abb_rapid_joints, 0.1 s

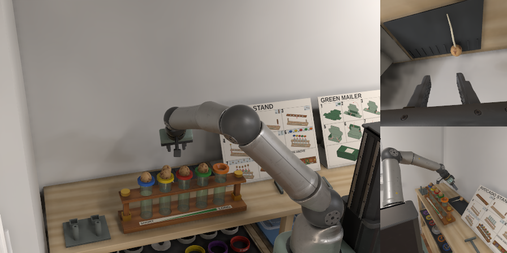R joints 3 41 -66 103 14 34 35, 320 -503 174, -20 -56 -80, 97 -19 -11, 43. Torso joints 459. Base. Camera 765 865 985, -30 -84 -45, -95 33 3
MoveAbsJ [2.7,41.3,-66.0,103.2,14.0,34.1,35.0], vmax, fine, tool0;
g_MoveTo 42.7;
Set_torso [458.8];
Set_base [0.0,0.0,0.0];

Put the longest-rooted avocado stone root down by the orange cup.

MoveAbsJ [16.4,41.3,-55.8,94.5,18.9,40.9,25.6], vmax, fine, tool0;
Set_base [-0.1,0.0,0.0];
